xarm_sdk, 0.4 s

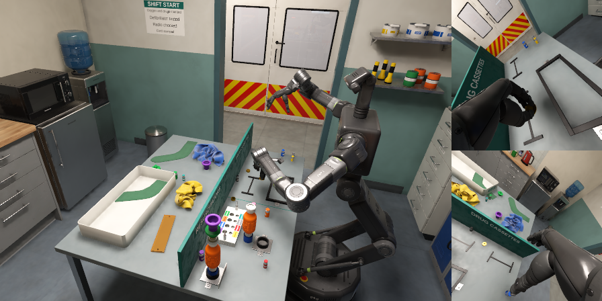R 417 -131 391, 0 0 -100, 100 0 0, 96, tips 15 -12 123, 21 106 124, 4 106 125, -13 107 122, -28 104 102. L 413 151 104, 0 0 -100, -11 99 0, 6, tips 15 -36 125, 24 -55 126, 6 -59 125, -10 -41 61, -21 -40 55. Base. Camera 171 1434 1009, 29 -81 -50, -94 -35 3
right.set_servo_cartesian([417.1, -130.8, 391.2, 179.9, 0.0, 90.0])
right.set_gripper_position(850)
right.move_thumb(14.9, -12.0, 123.1)
right.move_index(21.1, 105.6, 124.2)
right.move_middle(3.9, 106.3, 125.3)
right.move_ring(-12.5, 106.7, 121.6)
right.move_little(-28.1, 104.4, 102.2)
left.set_servo_cartesian([413.0, 150.8, 103.7, 179.9, 0.2, -173.5])
left.set_gripper_position(54)
left.move_thumb(14.8, -35.7, 124.7)
left.move_index(24.3, -55.0, 125.8)
left.move_middle(6.2, -58.6, 125.3)
left.move_ring(-10.1, -40.7, 60.9)
left.move_little(-21.5, -39.7, 55.2)
base.move(0.0, 0.0, 0.0)

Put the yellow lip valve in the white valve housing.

right.set_servo_cartesian([417.3, -130.9, 391.2, 179.9, 0.0, 89.9])
left.set_servo_cartesian([404.0, 240.6, 145.7, 180.0, 0.2, -152.3])
left.set_gripper_position(0)
left.move_thumb(15.0, -42.7, 122.8)
left.move_index(23.3, -51.0, 124.8)
left.move_middle(6.2, -54.6, 123.3)
left.move_ring(-10.0, -41.2, 59.5)
left.move_little(-21.5, -40.7, 54.2)
base.move(0.1, 0.0, 0.0)
